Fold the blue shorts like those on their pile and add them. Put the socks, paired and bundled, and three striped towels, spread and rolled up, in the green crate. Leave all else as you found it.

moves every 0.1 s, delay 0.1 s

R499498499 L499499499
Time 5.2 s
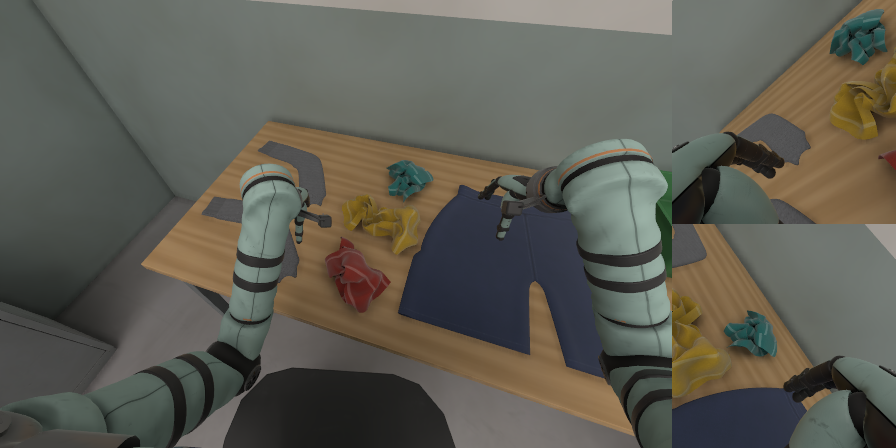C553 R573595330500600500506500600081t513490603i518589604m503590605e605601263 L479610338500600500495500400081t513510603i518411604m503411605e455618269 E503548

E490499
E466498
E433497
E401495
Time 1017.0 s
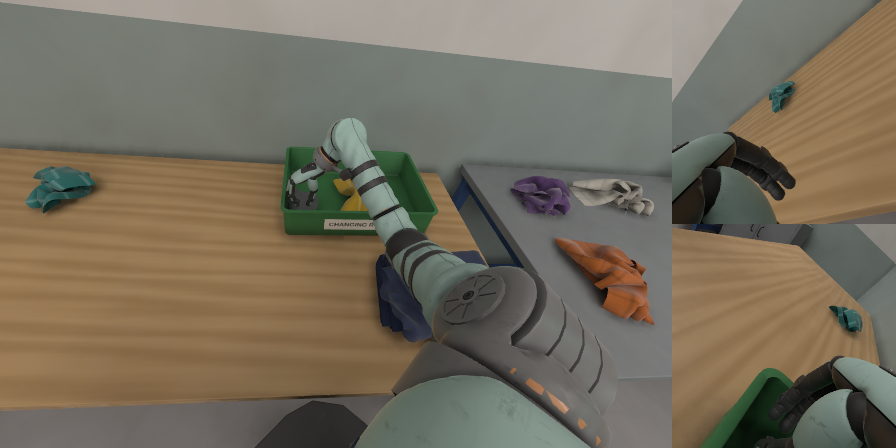C546 R488613378501600491400501494016t513525605i517554605m503553606e546599331 L394597254490599514555517418034t513484604i517438605m503437605e400600168 E456540

R500498499e518488507
Re527480510
R501498499500500501500e528475511
Re526472510
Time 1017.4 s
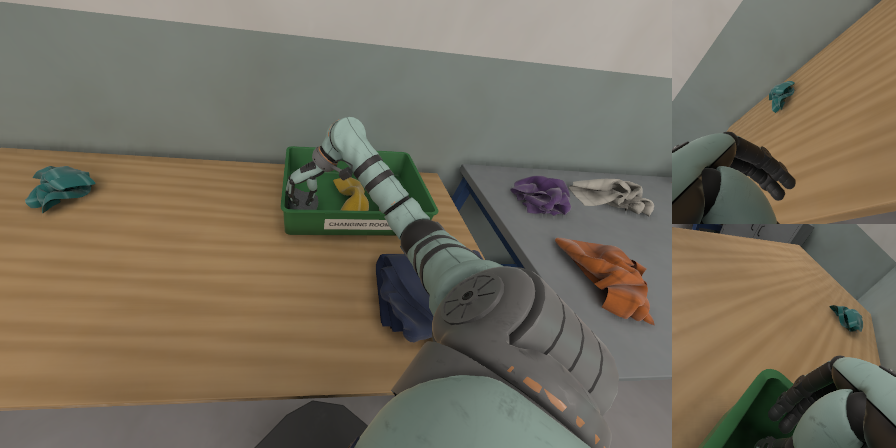C546 R488612378502600491400501494016t513525605i517554605m503553606e553594334 L394597254490599514555517418034t513484604i517438605m503437605e400600168 E456540

Re523469510
R501499499e516474508
Re507487504
hold
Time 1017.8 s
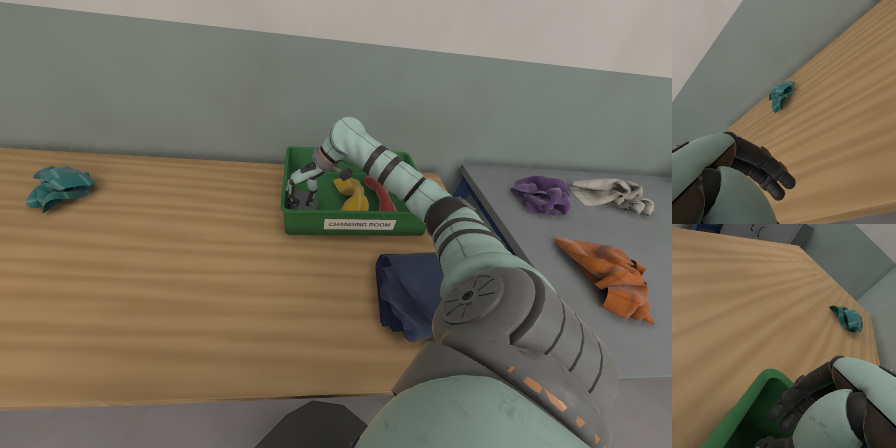C546 R488613378501600491400501494016t513525605i517554605m503553606e563582338 L394597254490599514555517418034t513484604i517438605m503437605e400600168 E456540

hold
R502502499
R503507499
R503511499
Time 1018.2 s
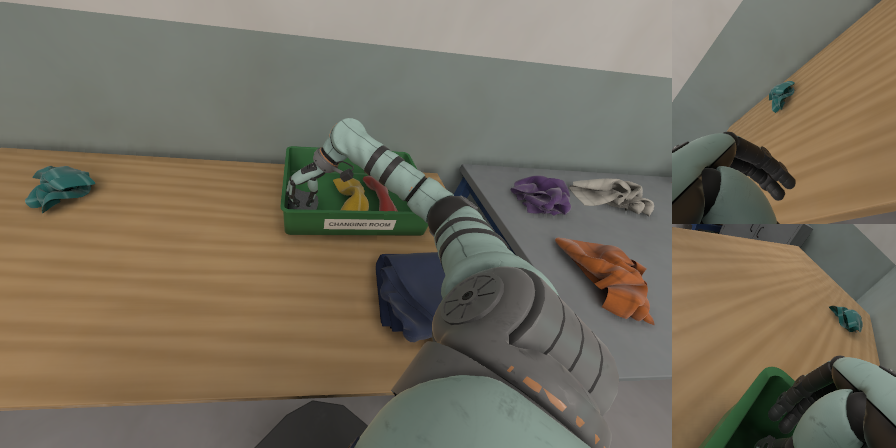C546 R488613378501600491400500494016t513525605i517554605m503553606e564581338 L394597254490599514555517418034t513484604i517438605m503437605e400600168 E456540

R503514499501500500500
R502516498
R501516498
R501516499
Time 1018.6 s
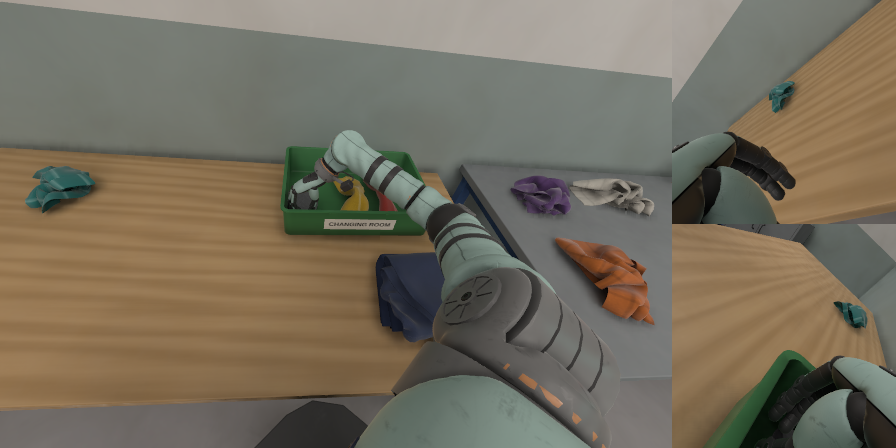C546 R489621378501600491400500494016t513525605i517554605m503553606e564584336 L394597254490599514555517418034t513484604i517438605m503437605e400600168 E456540

R501516499
R501516499
R500515498
R500512498
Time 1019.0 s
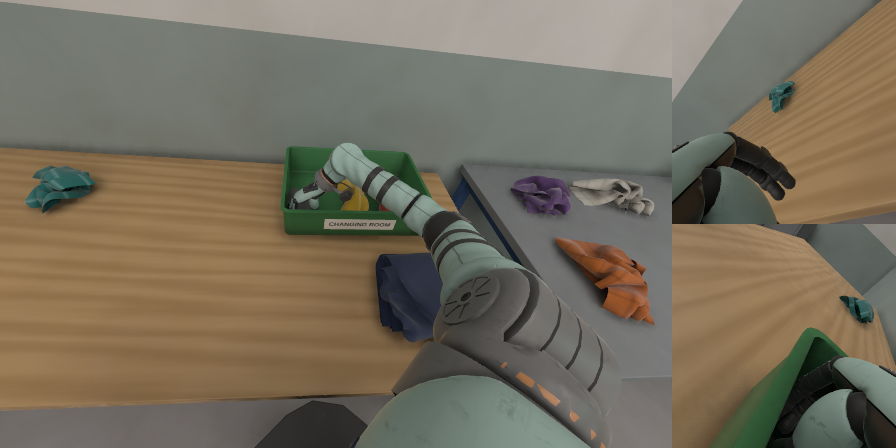C546 R489629378501600491400500494016t513525605i517554605m503553606e564588335 L394597254490599514555517418034t513484604i517438605m503437605e400600168 E456540

R501508499
hold
hold
hold
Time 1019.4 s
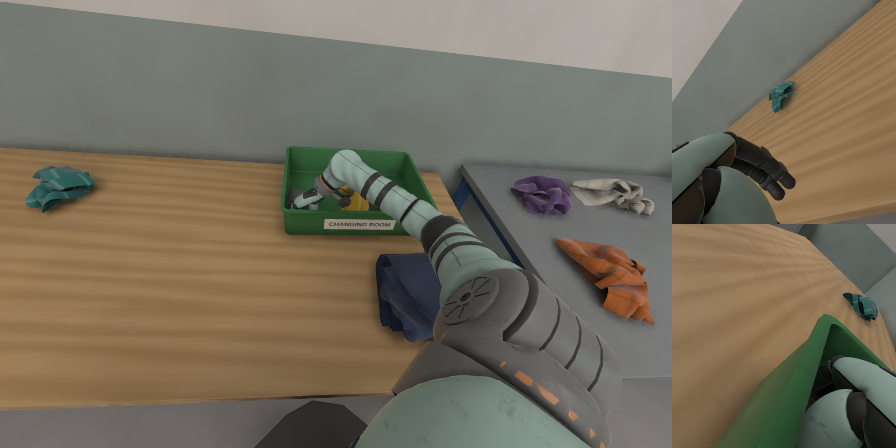C546 R490632378501600491400500494016t513525605i517554605m503553606e563590334 L394597254490599514555517418034t513484604i517438605m503437605e400600168 E456540

R499499502501500501500
R499499506502500501500
R499499510503501500500
R498499513504501500500
R498499514505501500500
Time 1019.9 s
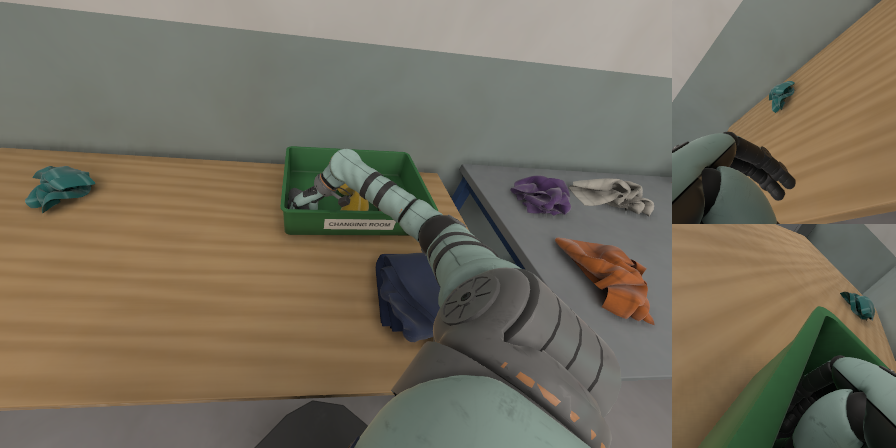C546 R489632381500600494400500495016t513525605i517554605m503553606e561590334 L394597254490599514555517418034t513484604i517438605m503437605e400600168 E456540

R498499513505502500500
R499499513504502500500
R499498513504502501500
R499498514504503501500
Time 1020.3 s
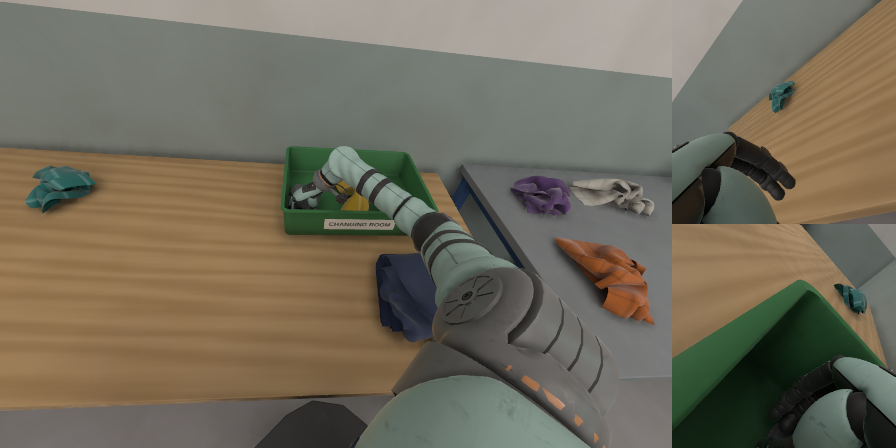C546 R488633387500600499400500497016t513525605i517554605m503553606e558590335 L394597254490599514555517418034t513484604i517438605m503437605e400600168 E456540

R499498514504503501500
R499498514505503500500
R499498513505503500500
R499498513504502501500
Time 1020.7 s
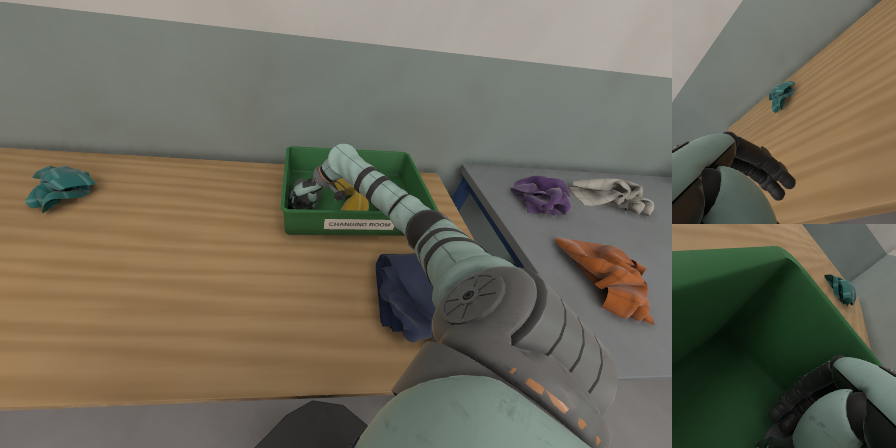C546 R487633394499600506400499501016t513525605i517554605m503553606e555589336 L394597254490599514555517418034t513484604i517438605m503437605e400600168 E456540

R499498514504502501500
R499498514504503500500
R499498513504503500500
R499498513505502500500
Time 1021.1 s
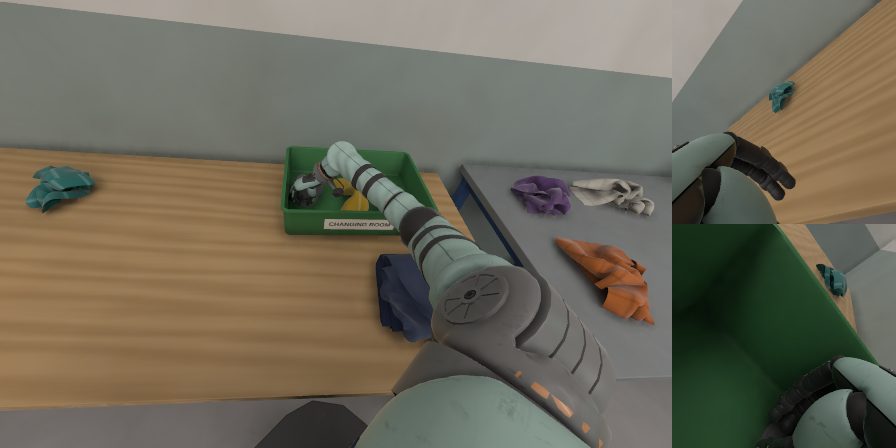C546 R487633401498599511400498505016t513525605i517554605m503553606e551588337 L394597254490599514555517418034t513484604i517438605m503437605e400600168 E456540

R499498514504503501500
R500498514504503501500
R499498513504502500500
R500499509503502500500
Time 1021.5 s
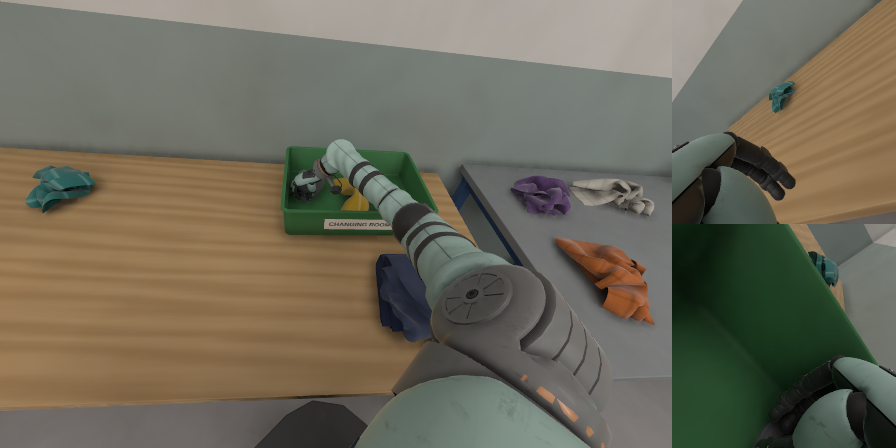C546 R486633407498599516400497508016t513525605i517554605m503553606e547587338 L394597254490599514555517418034t513484604i517438605m503437605e400600168 E456540

R500498506503502500500
R500498503
hold
hold
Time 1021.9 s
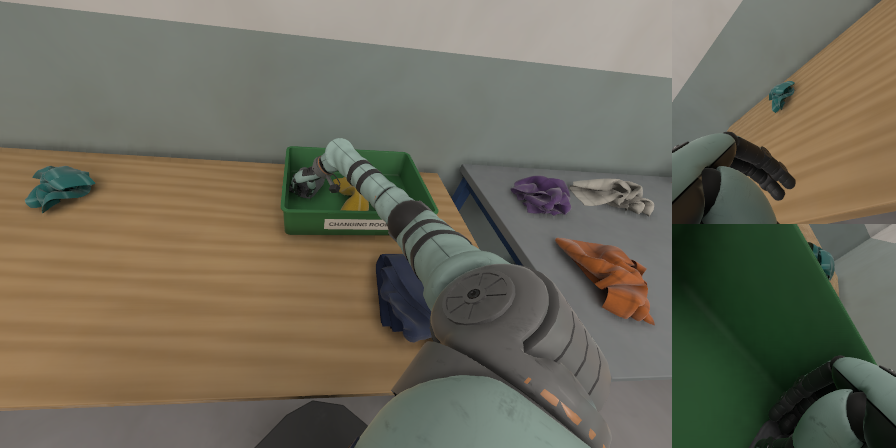C546 R486633411499598521401496511016t513525605i517554605m503553606e545586339 L394597253490599514555517418034t513484604i517438605m503437605e400600168 E456540

hold
R502497492499499500500t500496500i500504500m500505500
R503496486498498500500t500490500i500510500m500510500
R506491483496498500500t500485500i500515500m500515500
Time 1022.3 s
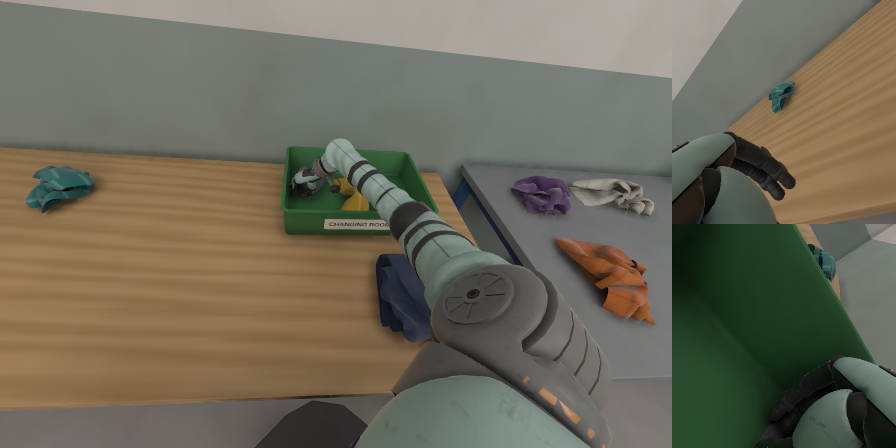C546 R487633409499598520401497510019t513524605i517555605m503555606e547587339 L394597253490599514555517418034t513484604i517438605m503437605e400600168 E456540

R508486483494497499500t500482500i500518500m500517500
R509480488494496499500t500485500i500515500m500515500
R510476492495496499500i500509500
R512474496496497500500t500495499
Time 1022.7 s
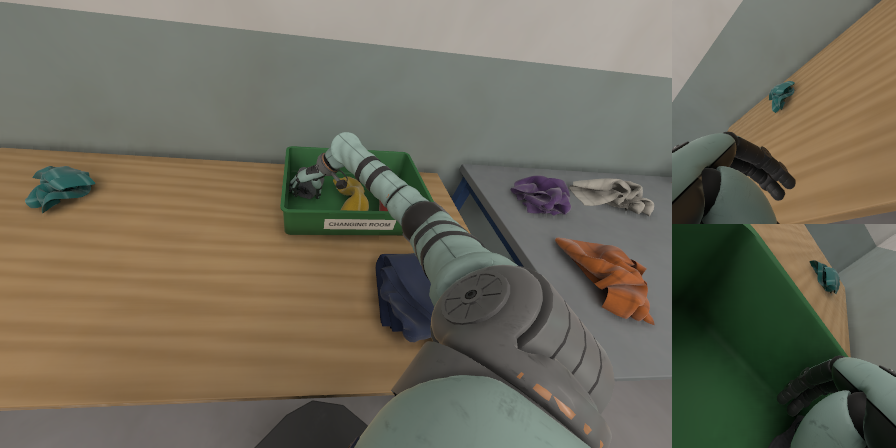C546 R490626404499599513400498505057t513505605i518575606m503574606e552586338 L394597253490599514555517418034t513484604i517438605m503437605e400600168 E456540

R514475498496497500500
R517479499496497500500
R521483501497497499500
R523486502498497499500
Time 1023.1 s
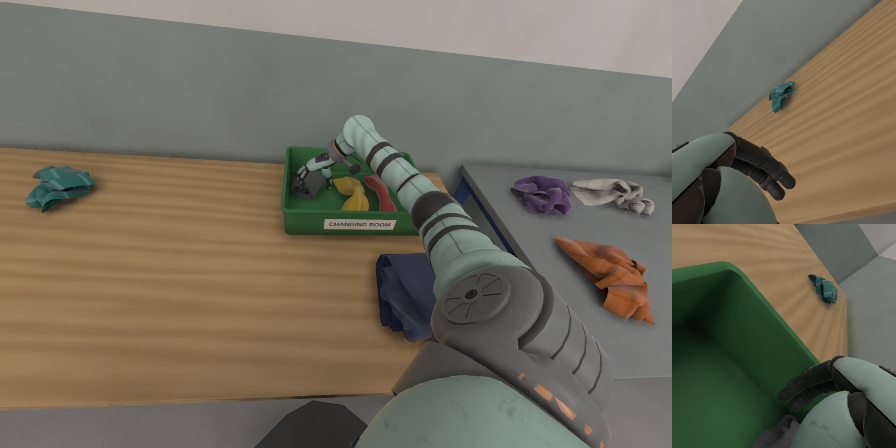C546 R496617403499600507400499501062t513502604i518576606m503577606e556581340 L394597254490599514555517418034t513484604i517438605m503437605e400600168 E456540

R524489503
R526491503499498500500
R526492503
R526493504499498500500
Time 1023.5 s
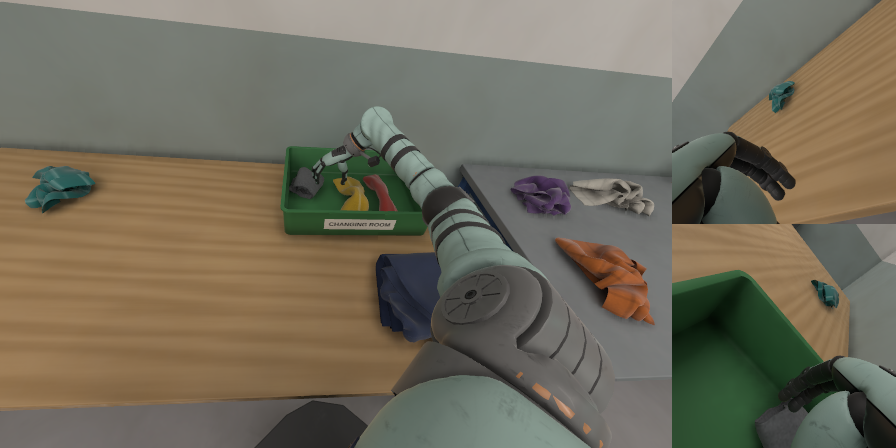C546 R507613405499600505400499497062t513502604i518576606m503577606e560577340 L394597254490599514555517418034t513484604i517438605m503437605e400600168 E456540

R526494505
R526495505499498499500
R525497504
R523503504
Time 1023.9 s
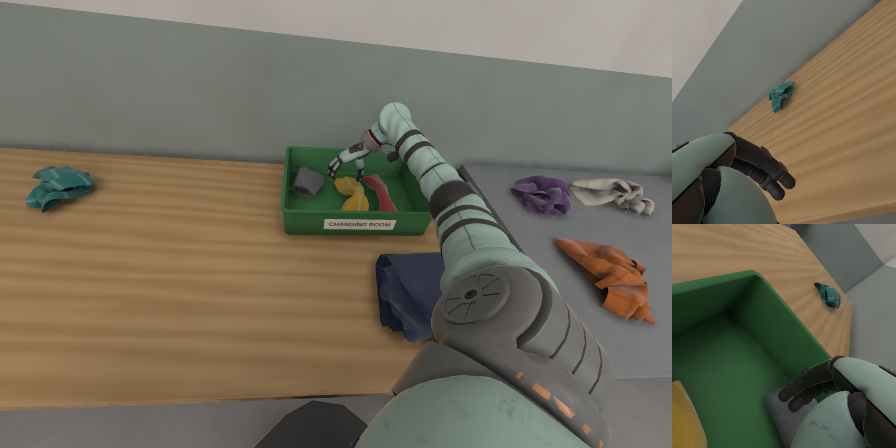C546 R518612407499600504400499495062t513502604i518576606m503577606e563574341 L394597254490599514555517418034t513484604i517438605m503437605e400600168 E456540

R522509504
R516510502
R510507501
R505503500
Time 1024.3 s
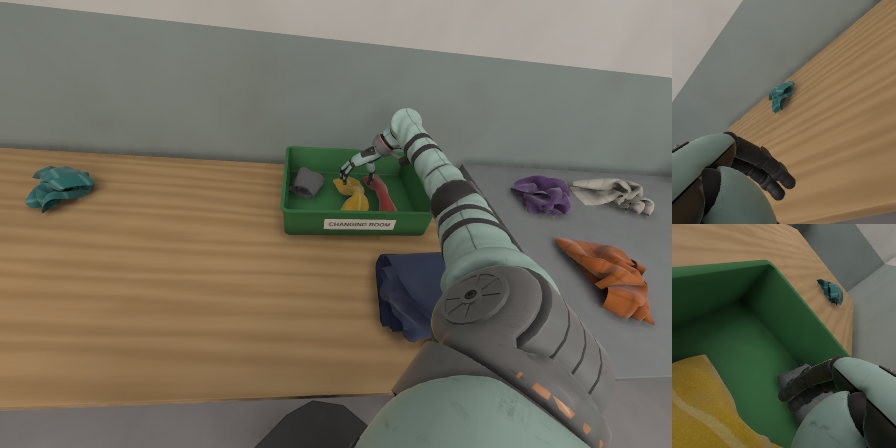C546 R527616409499600504400499494062t513502604i518576606m503577606e563573341 L394597254490599514555517418034t513484604i517438605m503437605e400600168 E456540

hold
hold
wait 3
R500497498
hold
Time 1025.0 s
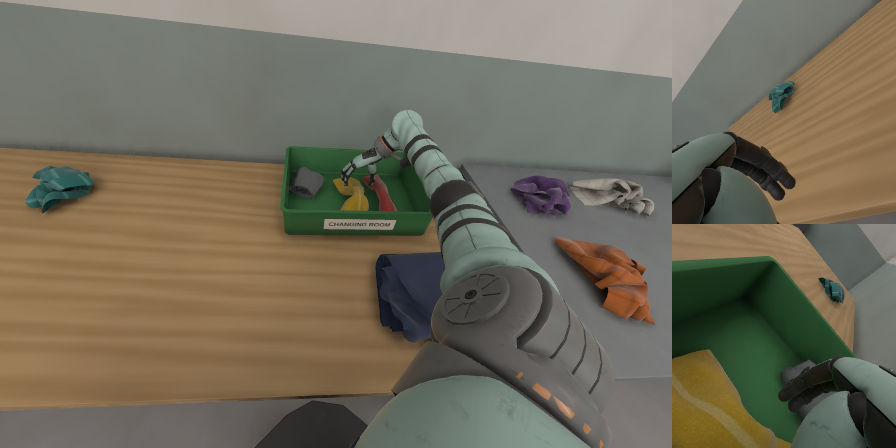C546 R528616410499600504400500494062t513502604i518576606m503577606e563574341 L394597254490599514555517418034t513484604i517438605m503437605e400600168 E456540

hold
hold
R500503498
R499508498
R499512499
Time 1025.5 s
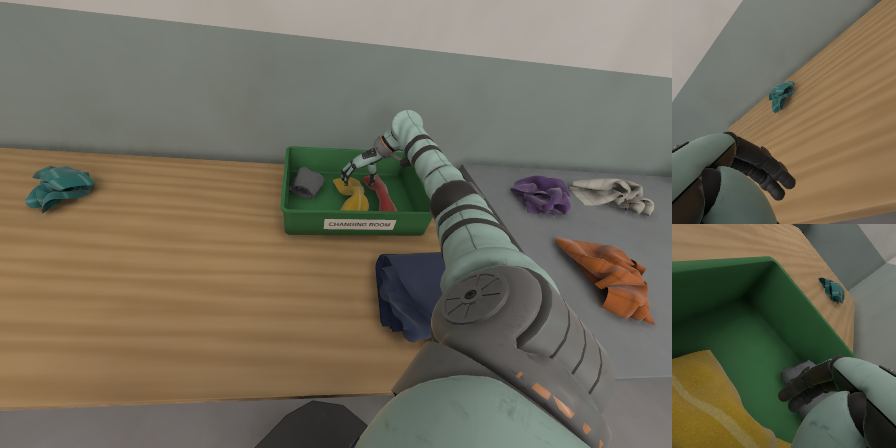C546 R528617409499600504400500494062t513502604i518576606m503577606e563574341 L394597254490599514555517418034t513484604i517438605m503437605e400600168 E456540

R500515499500499500500
R500516499
R500516498
R500517498
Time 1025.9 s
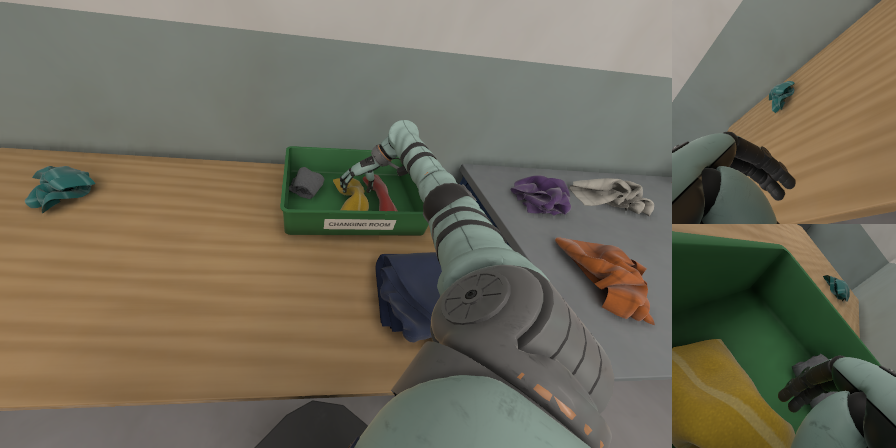C546 R528624410499600504400500493062t513502604i518576606m503577606e560576341 L394597254490599514555517418034t513484604i517438605m503437605e400600168 E456540

R500516499
R500512498
R500507498500500499500
hold
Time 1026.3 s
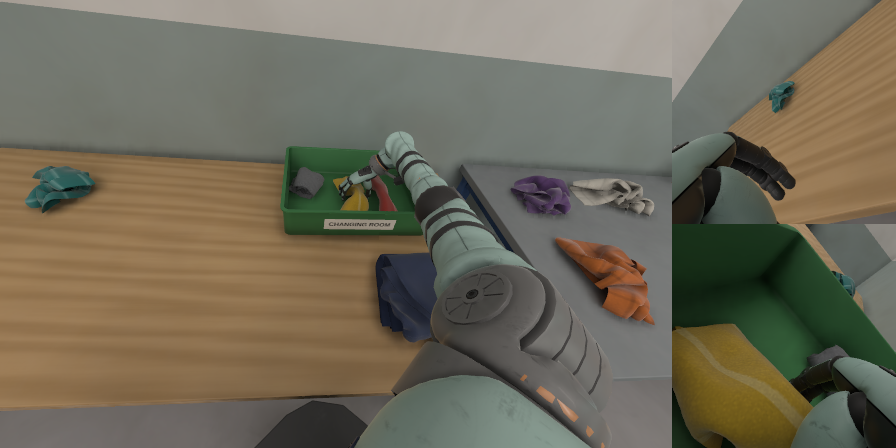C546 R528632409499600504400500493062t513502604i518576606m503577606e557578341 L394597254490599514555517418034t513484604i517438605m503437605e400600168 E456540

R500499498
hold
hold
R500498499t500504500i500498500m500497500
Rt500506500i500496500m500495500
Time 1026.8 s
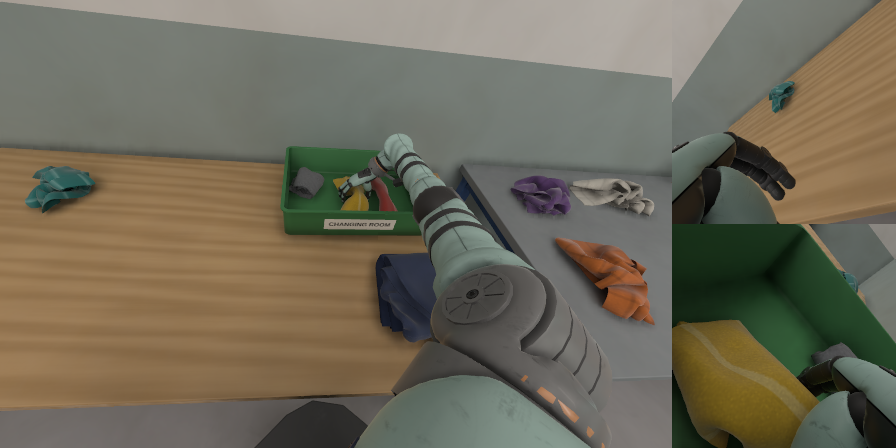C546 R528633409500600503400500493062t513502604i518576606m503577606e556578341 L394597254490599514555517418034t513484604i517438605m503437605e400600168 E456540

Rt500506500
Rt500506500i500496500m500495500
Rt500505500i500496500m500495500
Rt500505500i500496500m500495500
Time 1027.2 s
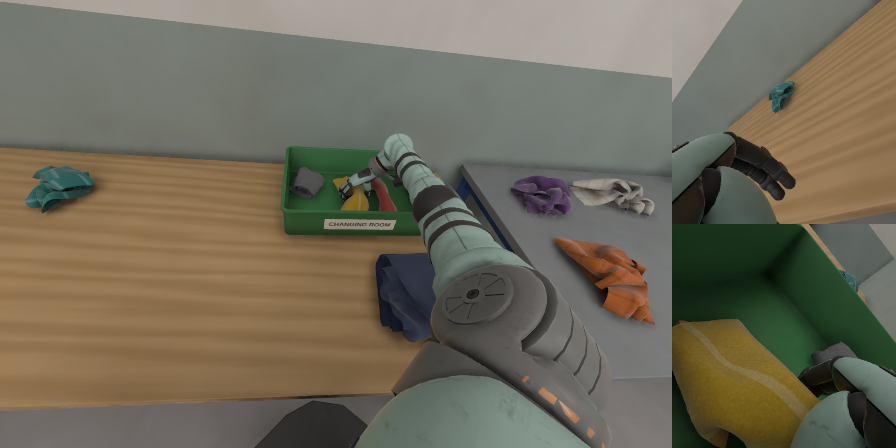C546 R528633410500600503400500493052t513508604i517573606m503572606e556578341 L394597254490599514555517418034t513484604i517438605m503437605e400600168 E456540

Rt500505500i500496500m500495500
Ri500495500m500494499
Rt500504500i500495500m500494499
Rt500504500i500495500m500494500
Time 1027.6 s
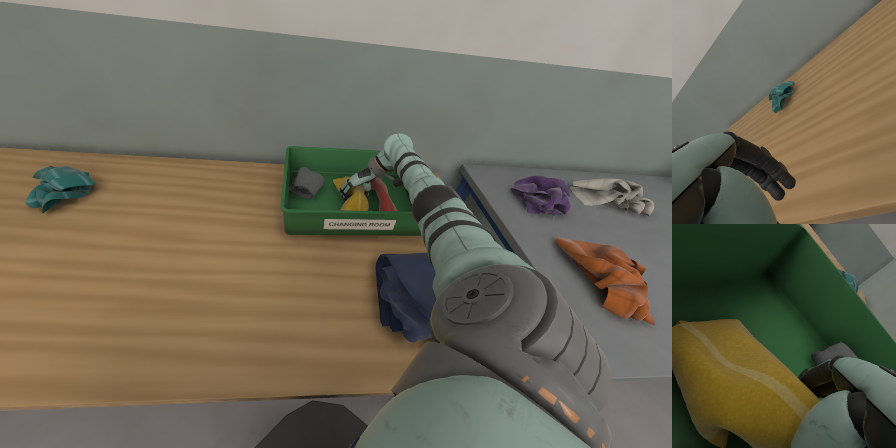C546 R528633410500600503400500493041t513513604i517568606m503566606e556578341 L394597254490599514555517418034t513484604i517438605m503437605e400600168 E456540

Ri500494500m500495500
Rt500504500i500494500m500495500
Rt500504500i500494500m500495500
Rt500504500i500494500m500495500
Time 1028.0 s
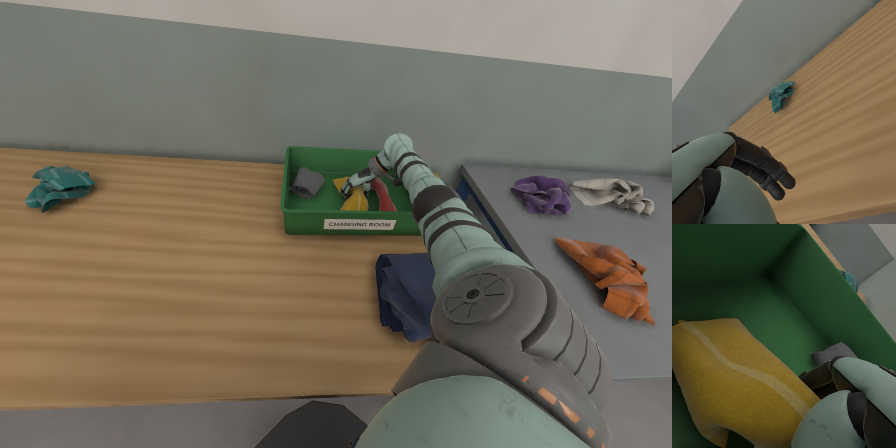C546 R528633410500600503400500493030t513517604i517561606m503559605e556578341 L394597254490599514555517418034t513484604i517438605m503437605e400600168 E456540

Rt500504500i500494500m500495500
Rt500504500i500494500m500495500
Rt500504500i500494500m500495500
Rt500504500i500494500m500495500
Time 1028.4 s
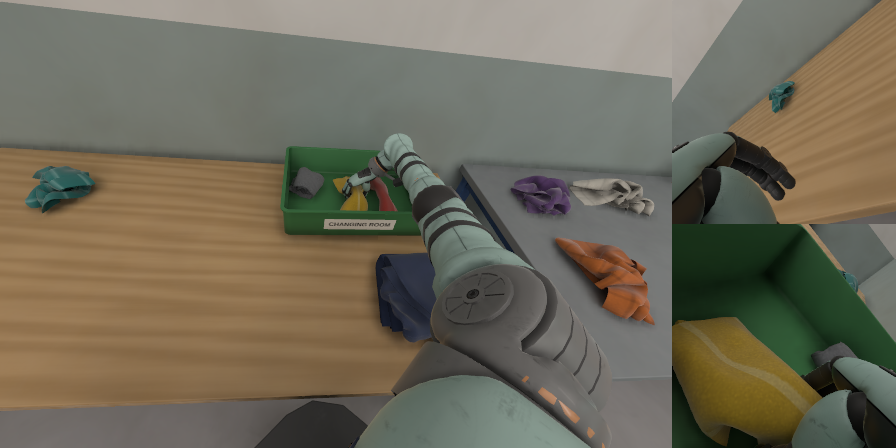C546 R528633410500600503400500493020t513521604i517554606m503553605e556578341 L394597254490599514555517418034t513484604i517438605m503437605e400600168 E456540

Rt500504500i500494500m500495500
Rt500505500i500493500m500495500
Rt500505500i500493500m500495500
R500498498t500505500i500492499m500495500
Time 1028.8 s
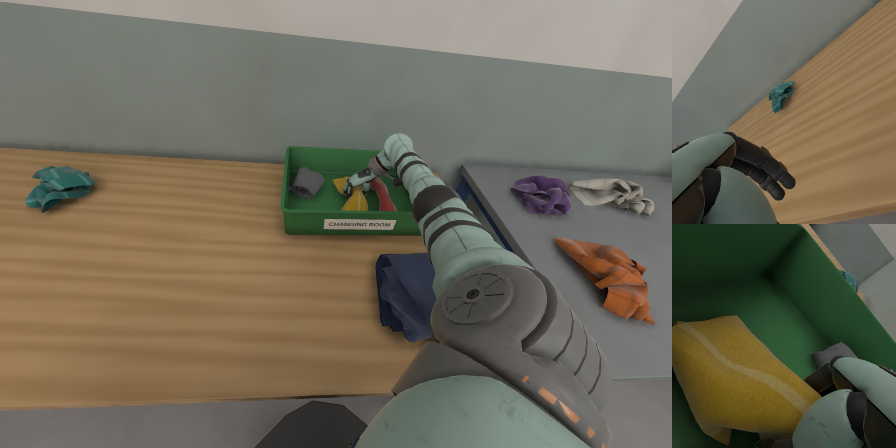C546 R528633410500600503400500493010t513525605i517547606m503547605e556578341 L394597254490599514555517418034t513484604i517438605m503437605e400600168 E456540

Rt500506500i500492498m500494500
Rt500508499m500494499
Rt500504499i500498499m500497499
Rt500510497i499495498m500496498
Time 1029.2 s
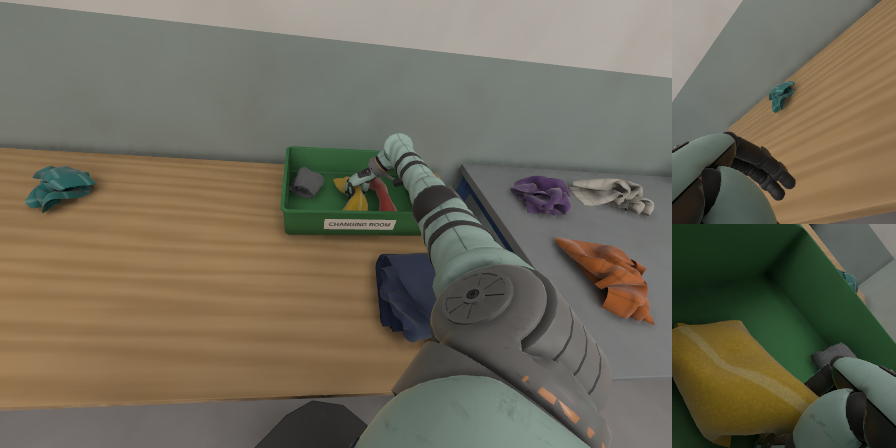C546 R528633410500600503400500493003t513527606i518542605m503543606e556578341 L394597254490599514555517418034t513484604i517438605m503437605e400600168 E456540

Rt501514496i499492497m501495497
Rt501517495i499491496
Rm501495497
hold
hold
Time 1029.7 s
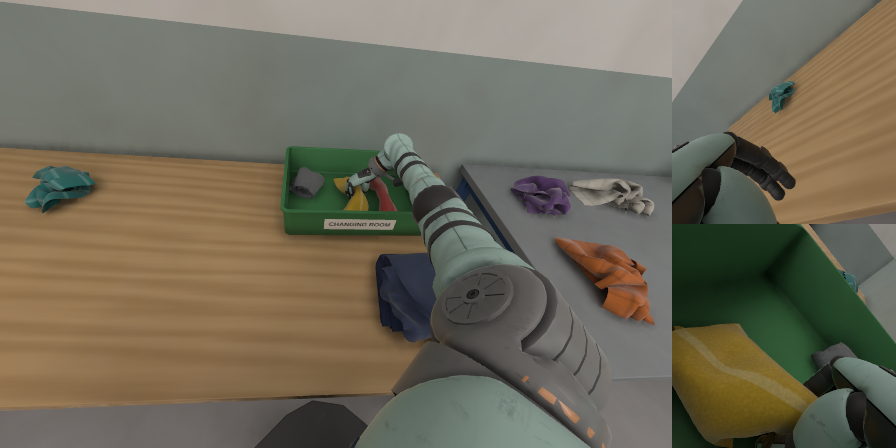C546 R528633410500600503400500493002t513528605i518541605m504542606e556578341 L394597254490599514555517418034t513484604i517438605m503437605e400600168 E456540

hold
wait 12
R500489498
R499478498
R499468498
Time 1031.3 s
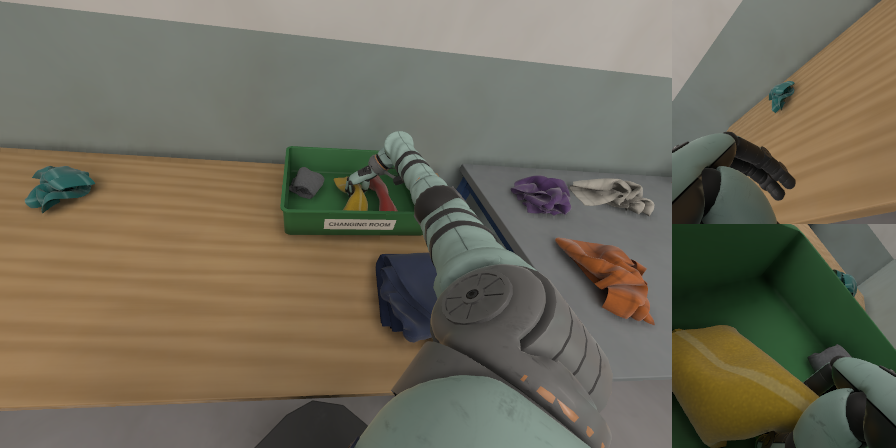C546 R527630409500600503400500493002t513528605i518542605m504543606e557578341 L394597253490599514555517418034t513484604i517438605m503437605e400600168 E456540

R498461497500501501500
R497459496
R497458496
R496458496499500500500
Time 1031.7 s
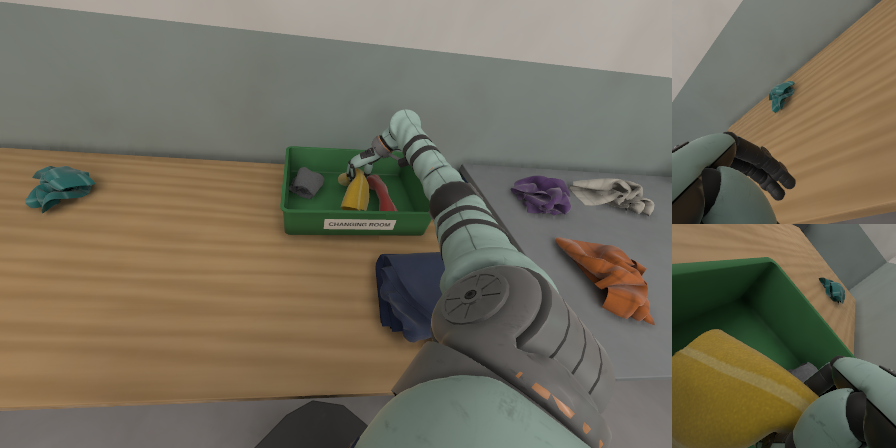C546 R526614409500600504400500494002t513528605i518542605m504543606e563574341 L394597254490599514555517418034t513484604i517438605m503437605e400600168 E456540

R496459494498501500500
R495460492
R494460491499501501500
R492461489498502501500
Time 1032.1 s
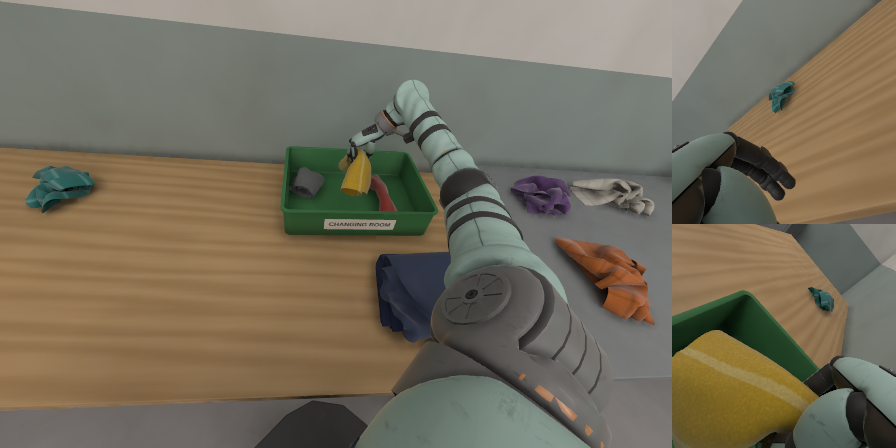C546 R524596407500600502400500496002t513528605i518542605m504543606e566567341 L394597254490599514555517418034t513484604i517438605m503437605e400600168 E456540

R489463486498502500500
R482470482499504500500
R476479478499506501500
R471484476499506501500
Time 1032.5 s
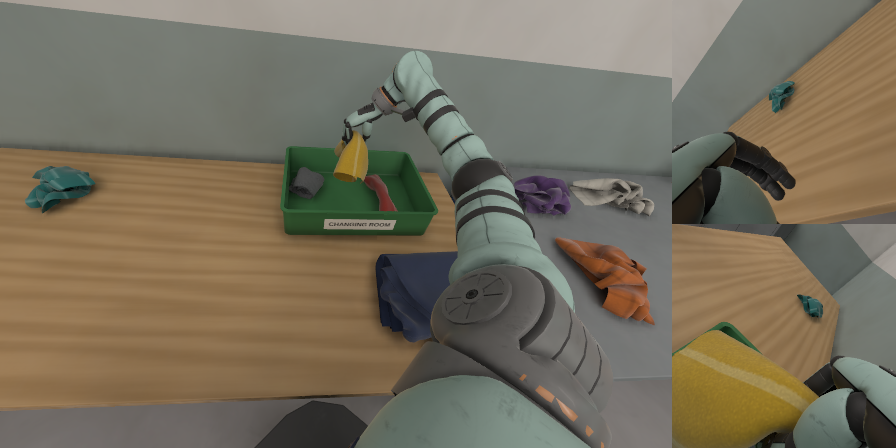C546 R518583400500600500400500501002t513528605i518542605m504543606e569562341 L394597254490599514555517418034t513484604i517438605m503437605e400600168 E456540

R469487477500505501500
R468490478500504501500
R467491477500504501500
R467491477500504501500
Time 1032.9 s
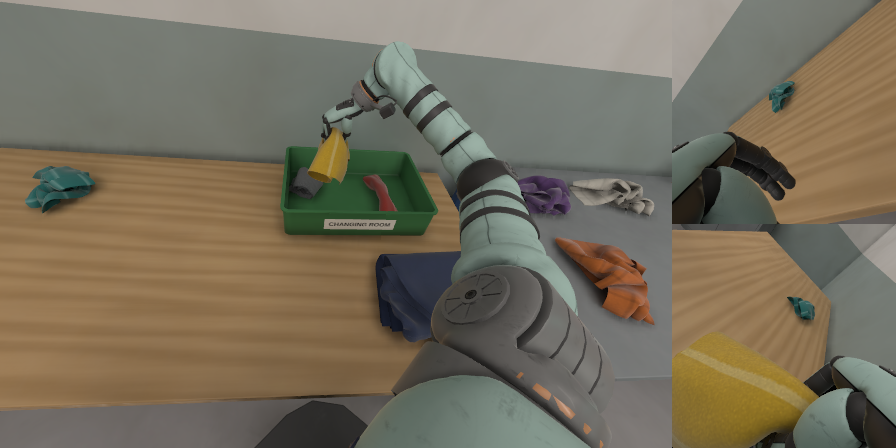C546 R506578392500600500400500508002t513528605i518542605m504543606e571561340 L394597254490599514555517418034t513484604i517438605m503437605e400600168 E456540

R467493477499504501500
R467494477499504501500
R467494477500505500500
R467495477500505501500
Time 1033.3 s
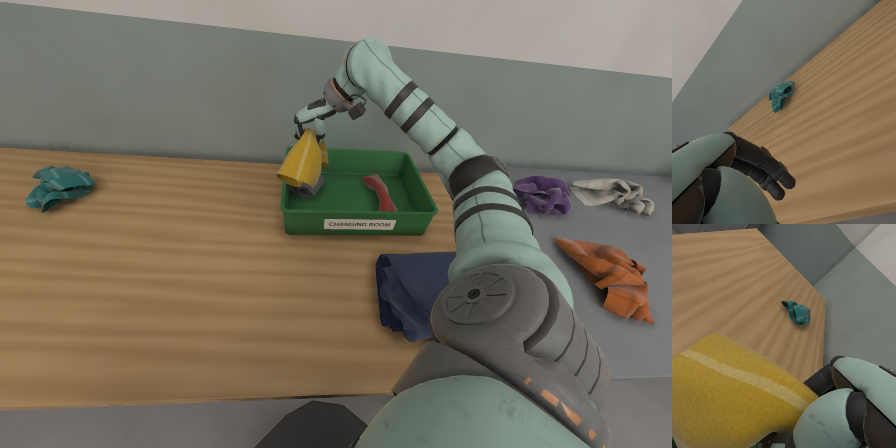C546 R489576381500600500401500515002t513528605i518542605m504543606e568561342 L394597254490599514555517418034t513484604i517438605m503437605e400600168 E456540

R468496476500504501500
R469497475500505501500
R469498474500507501500
R470498474500509500500
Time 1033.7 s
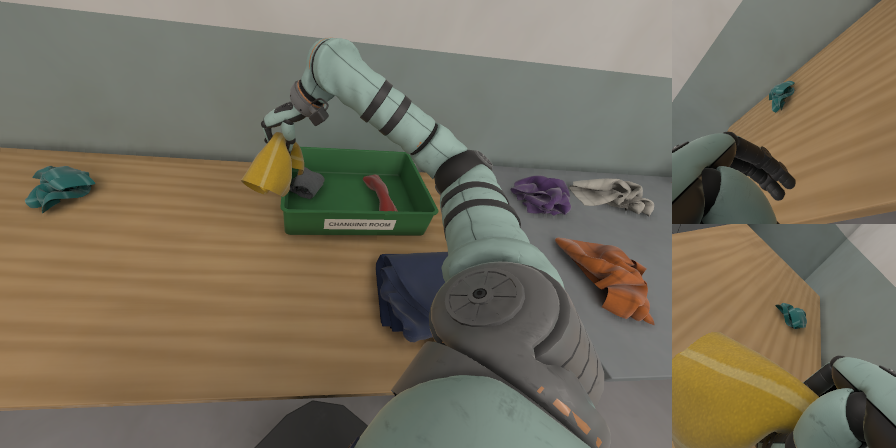C546 R475575371500600500403500524002t513528605i518542605m504543606e561560344 L394597254490599514555517418034t513484604i517438605m503437605e400600168 E456540

R471499473500509500500e476501505
R471500472500509501500e476503504
R471500472500510501500e474501504
R472501472500510501500
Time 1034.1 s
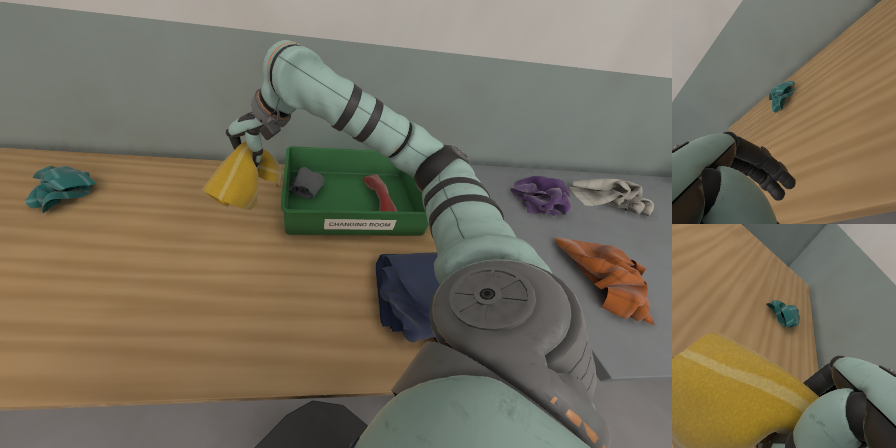C546 R461575359500600500407500537002t513528605i518542605m504543606e552560346 L394597254490599514555517418034t513484604i517438605m503437605e400600168 E456540

R472501472500510501500
R473502471500510500500
R474503471500509500500
R473504471500509501500
